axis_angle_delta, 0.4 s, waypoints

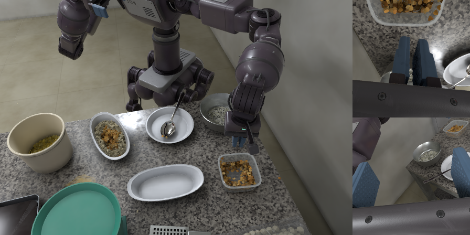R 474 98 1191, -2 100 -6, 97 0 -23, 94. L 619 686 957, 0 1 -100, 46 -89 -1, 9. Camera 1116 799 1594, -55 -38 -74, -55 84 -2

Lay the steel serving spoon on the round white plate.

right position: 0.0 0.0 0.0; rotation: -0.24 -0.13 -0.96 0.1
left position: 4.2 -14.4 -2.1; rotation: -0.03 -0.01 -1.00 26.5; gripper: 1.2
